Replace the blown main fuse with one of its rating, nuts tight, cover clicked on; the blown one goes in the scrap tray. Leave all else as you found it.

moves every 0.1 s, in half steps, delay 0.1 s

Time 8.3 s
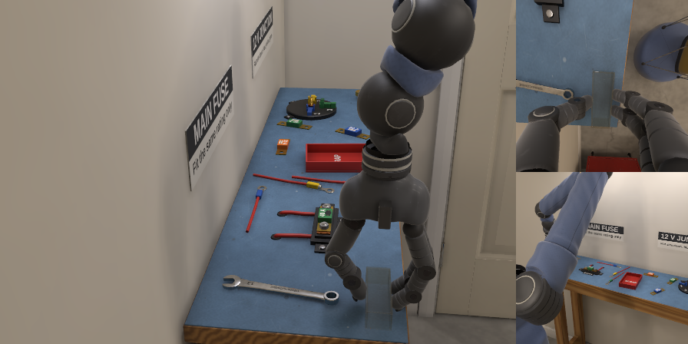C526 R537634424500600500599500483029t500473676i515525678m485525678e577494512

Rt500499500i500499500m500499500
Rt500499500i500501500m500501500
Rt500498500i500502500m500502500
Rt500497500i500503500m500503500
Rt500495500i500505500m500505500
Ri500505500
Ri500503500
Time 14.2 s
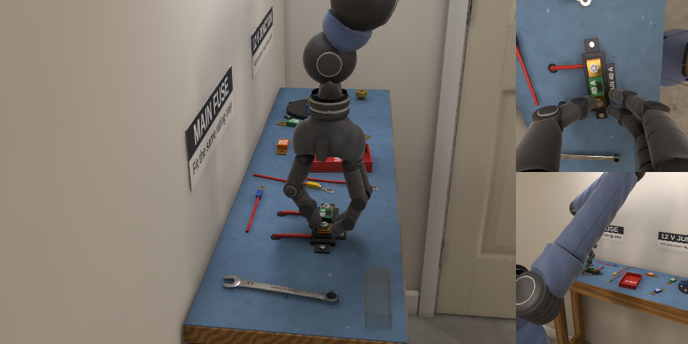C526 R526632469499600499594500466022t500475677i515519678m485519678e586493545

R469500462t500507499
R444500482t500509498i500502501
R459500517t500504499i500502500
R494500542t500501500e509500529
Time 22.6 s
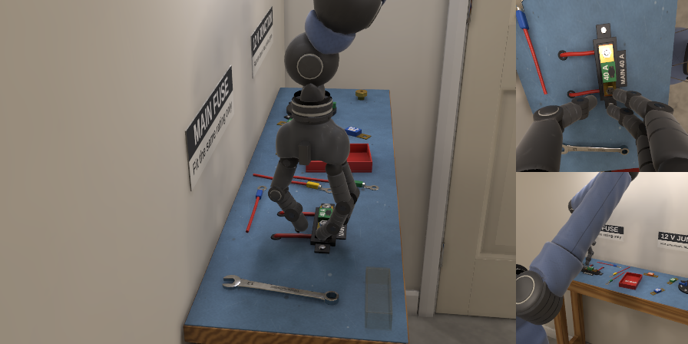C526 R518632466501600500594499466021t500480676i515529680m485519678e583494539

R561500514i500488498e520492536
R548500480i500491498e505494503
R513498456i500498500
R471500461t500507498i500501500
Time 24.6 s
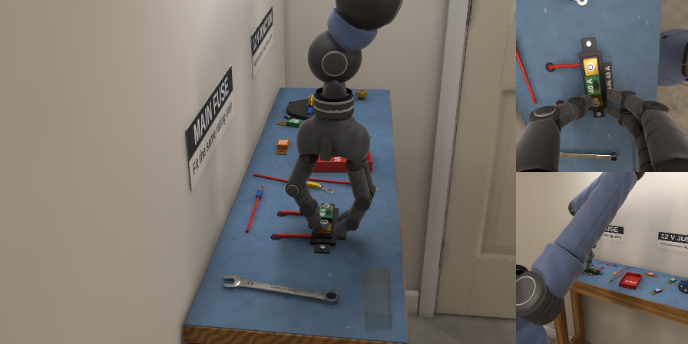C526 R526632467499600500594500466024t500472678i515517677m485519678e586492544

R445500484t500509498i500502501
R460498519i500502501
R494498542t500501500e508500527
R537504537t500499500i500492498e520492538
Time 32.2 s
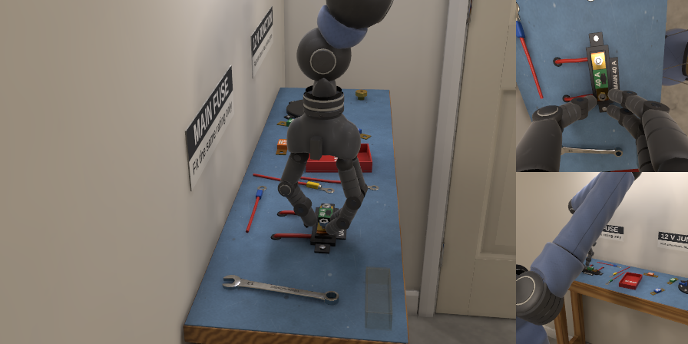C526 R522631467500600500594500466017t500479676i515519678m485519678e586492542

R505480523500484500500
R507486542500476500500e522484522
R511494553500472500500e520498542
R513498555500472500500e512518559
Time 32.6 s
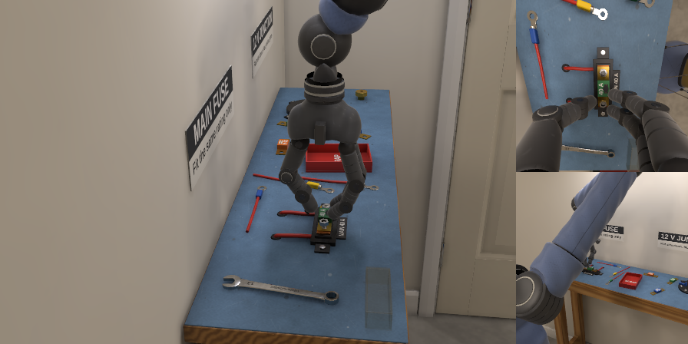C526 R523627474500600500598500480017t500479676i515519678m485519678e590489545

R510498551500474500500e511518553
R506498540500478500500e508514537
R506500525503486501500e503516529
R504500513503492501500e495522525
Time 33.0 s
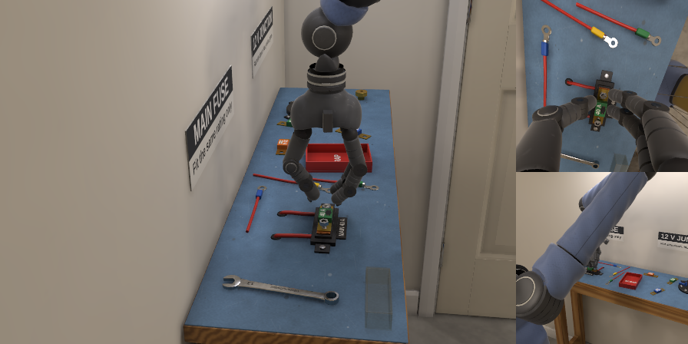C526 R525627484500600499600500497017t500479676i515519678m485519678e593491556

R504500505500494500500e491522519
R503498501e493514511
hold
hold
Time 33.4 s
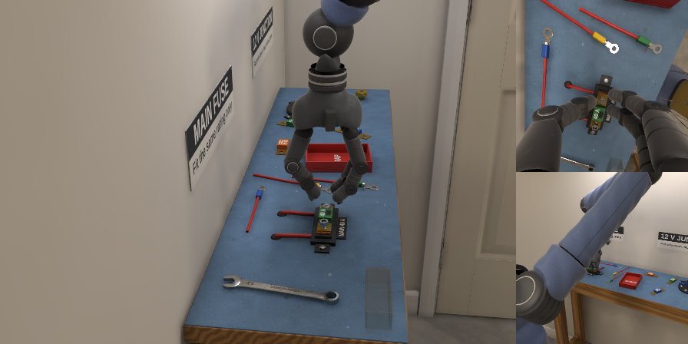C526 R526628486500600499600500501017t500479676i515519678m485519678e593494560

R501498497
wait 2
R503508503
R502516508502500499500
R503518510
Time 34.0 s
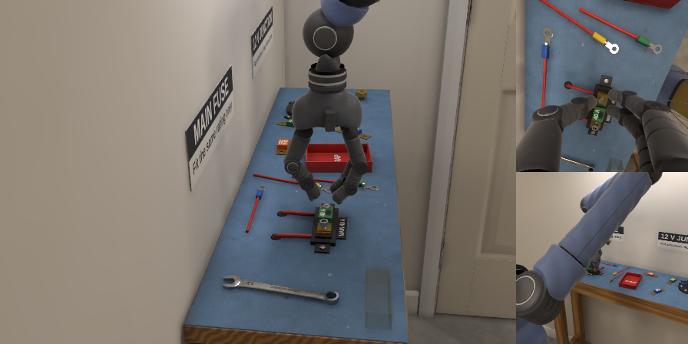C526 R526628486500600499600500501017t500479676i515519678m485519678e593495561

R506514506
R521508502
R531504490
R519500469
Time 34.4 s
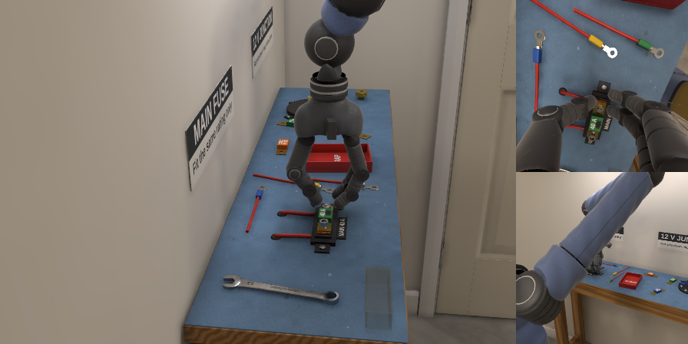C526 R528632488500600500600500501017t500479676i515519678m485519678e592496562

R498500454
R468502470e475510468
R446506502t500504500e480514483
R462502533t500501501e497512511
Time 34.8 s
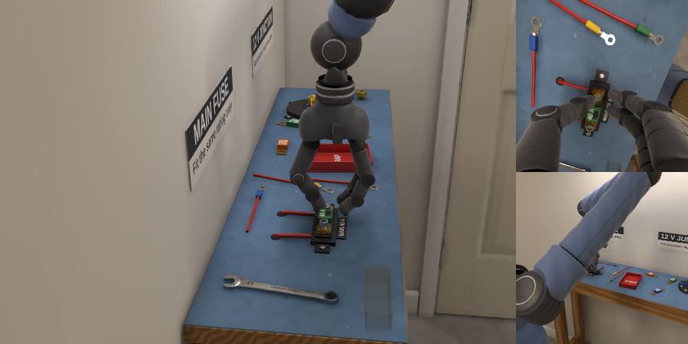C526 R527632483500600500600500500018t500479676i515519678m485519678e590496558

R494500548t500500501e515504533
R533498525i500495499m500491498e520498531
R556498491t500499500m500489497e514494517
R541498458e497496490
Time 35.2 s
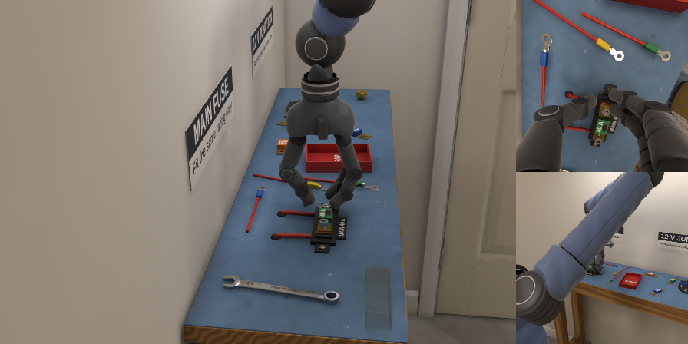C526 R525632489500600499600500501019t500479677i515520678m485522679e592497562

R506496448m500499500e480502471
R468502470t500503499m500502501e474512471
R446506507e479518486
R460504534e495514512
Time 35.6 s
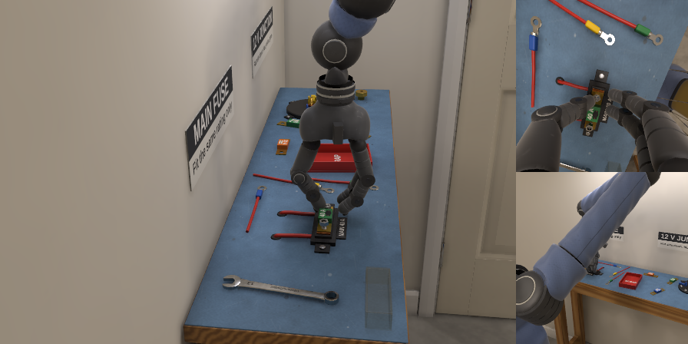C526 R527632483499600500600501500016t500480676i515519678m485518678e590496558

R492500549e512506532
R531498526m500490497e519498532
R556498491t500499500m500488497e516494518
R541496458m500494498e497496490
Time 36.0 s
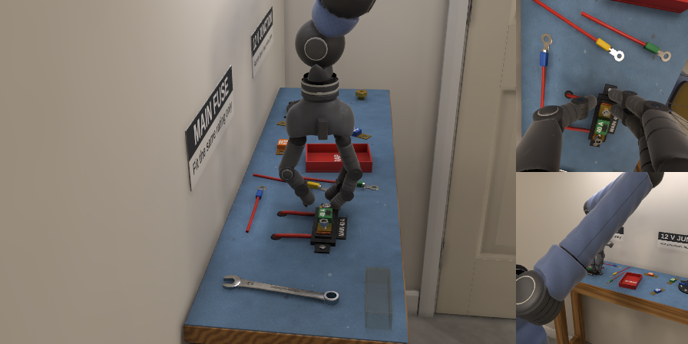C526 R525632489500600499600500501019t500480676i515520678m485523679e591497562

R506496448m500499500e480502471
R469504468t500503500m500502501e474512471
R445508505t500505500e479518486
R458504534t500501501e495514512
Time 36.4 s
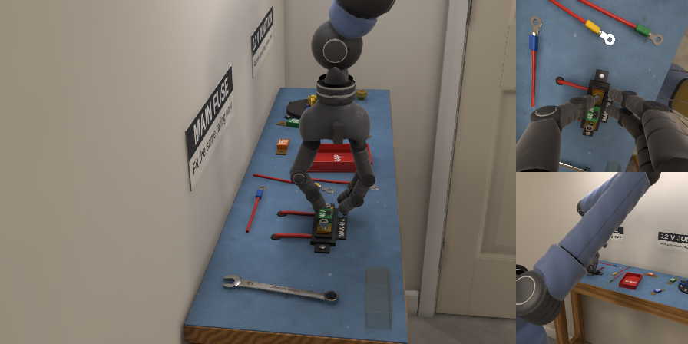C526 R527632483499600500600501500017t500480676i515520678m485518678e590496558

R492498549t500501500m500496499e513506534
R532498528t500499500m500490498e519500534
R556500491m500489497e514494519
R541498458e496496489
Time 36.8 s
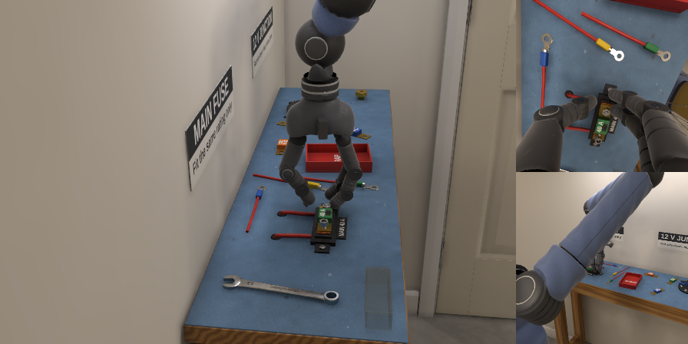C526 R525632489500600499600500501019t500480677i515520678m485522679e592497562

R506496448m500499500e482502470
R468502470m500502500e474512471
R446506507t500505499e479518486
R458502534e495514512
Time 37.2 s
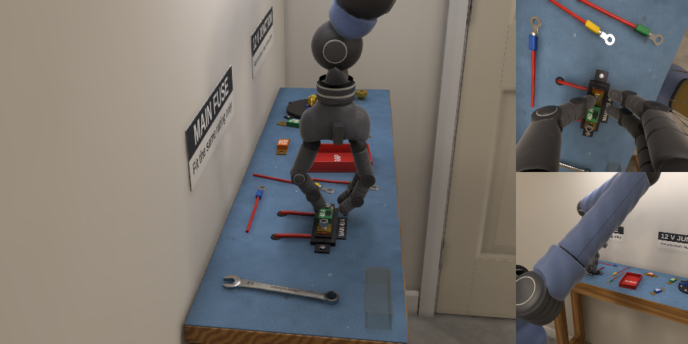C526 R527632483499600500600501500017t500480676i515520678m485518678e590496558

R492500549e512506532
R531498526t500499500m500492499e519498534
R556498491m500489498e514494519
R542498459m500495499e497498490
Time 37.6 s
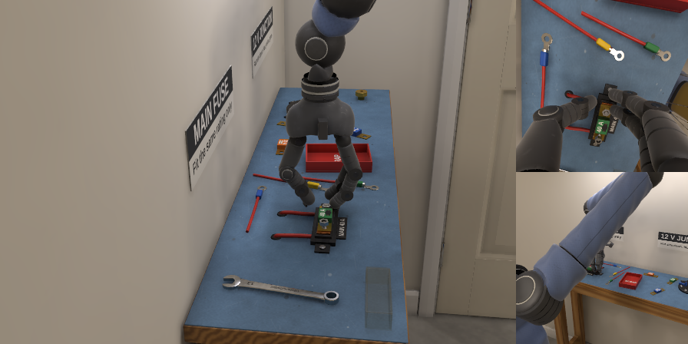C526 R525632489500600499600500501019t500480677i515520678m485522678e592497562

R506496448m500499500e480502471
R468502470t500503499m500501500e474512471
R446506507t500507499m500502500e479518486
R461502535e495514512
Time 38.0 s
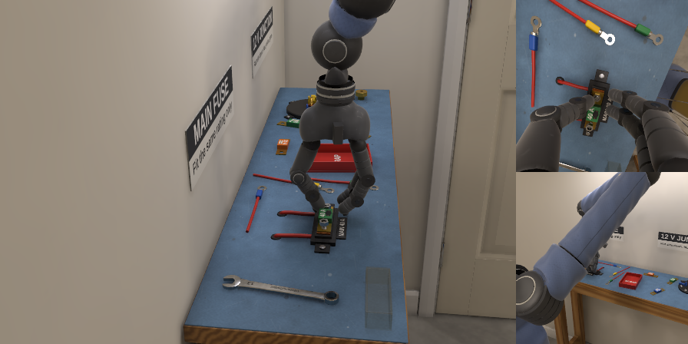C526 R527632483499600500600501500018t500478676i515520678m485518678e590496558

R492498549t500501500m500496499e512504532
R531498526t500499500m500492498e519498532
R556500491m500489498e516494518
R541498458m500495499
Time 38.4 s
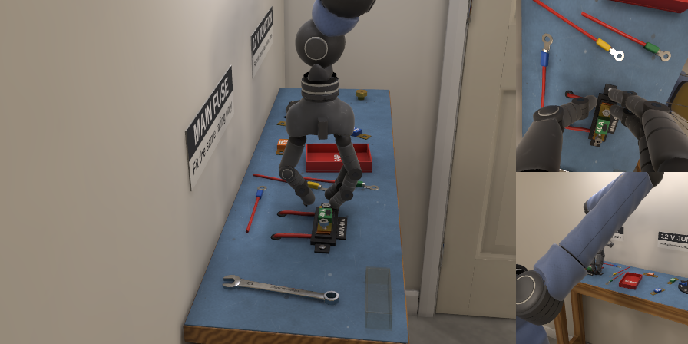C526 R525632489500600500600500501019t500480676i515520678m485522678e592497562

R506496448m500499500
R467502469m500502500
R446506507t500507499
R461502535t500503500
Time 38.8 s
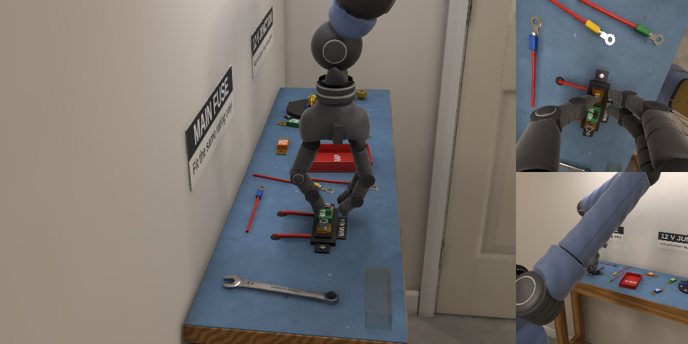C526 R528632483499600500600501500021t500475677i515520678m485518678e590496558

R493500550t500501500e514502531
R533500525t500499500m500491499e520494529
R556498491m500489498e516494516
R541498458m500495499e497498490
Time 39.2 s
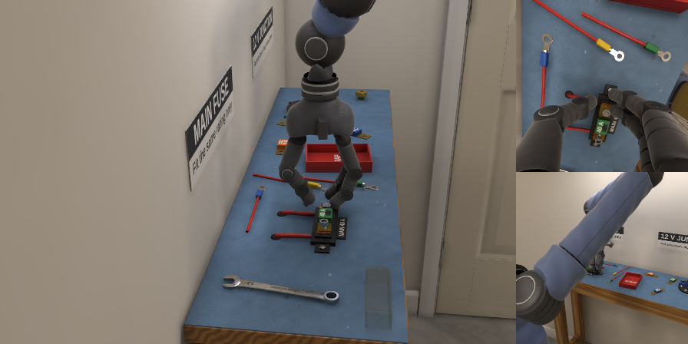C526 R525632489500600499600500501019t500480676i515520678m485522678e592497562

R505496448m500499500e482500470
R469502468m500502500
R447504504t500508498
R461500535t500504499
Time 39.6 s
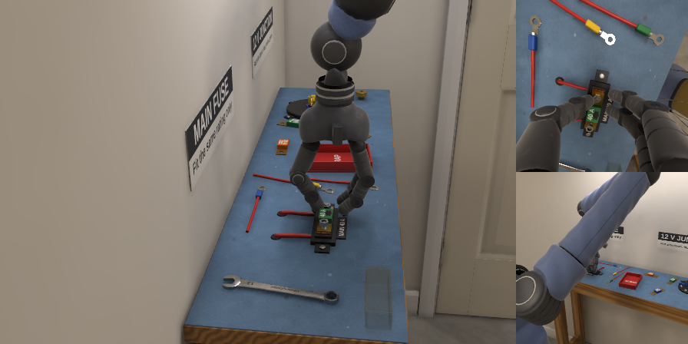C526 R527632483500600500600500500019t500477677i515520678m485518678e590496558

R493498550t500501500
R531500526m500492498e520498531
R556498491t500499501m500490498e515492514
R541496458t500499500e496494489
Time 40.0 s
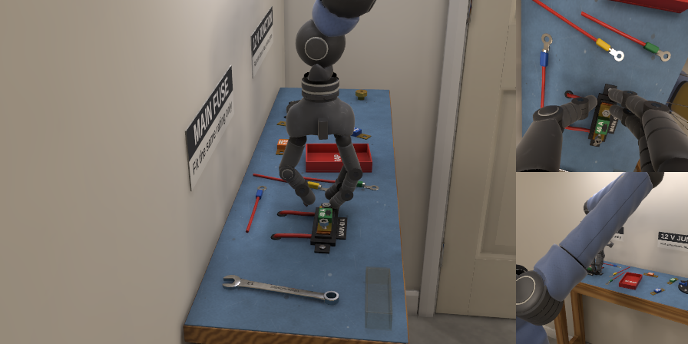C526 R525632489500600499600500501019t500480676i515520678m485522678e592497562

R506496448m500499500e480502471
R469504468m500501501e474512471
R447504504t500508498e479516486
R461500535t500504499e495512512
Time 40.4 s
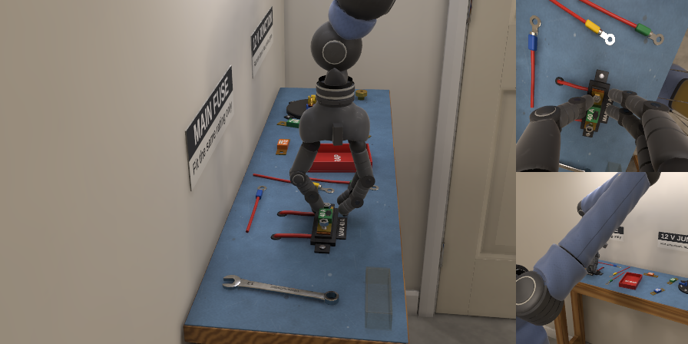C526 R527632483500600500600500500019t500477677i515520678m485518678e590496558

R492498549t500501500m500496499e513506534
R531500526m500491497e519500534
R554500491m500490497e514496519
R540498460e497498490
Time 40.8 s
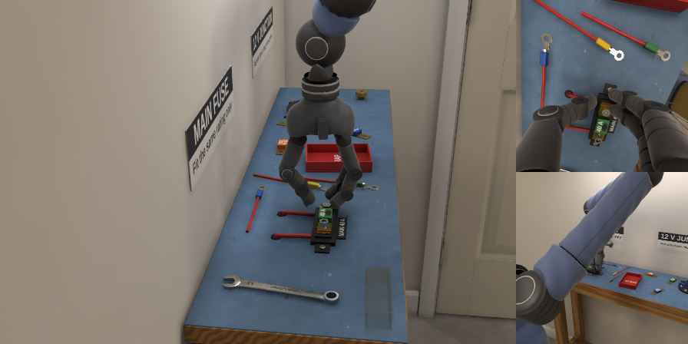C526 R525632489500600499600500501019t500480676i515520678m485522679e592497562

R509496449t500499500m500499500e483502472
R487502473t500504499m500501500e481508481
R478502509t500509498m500502501e492510502
R483500520t500507499
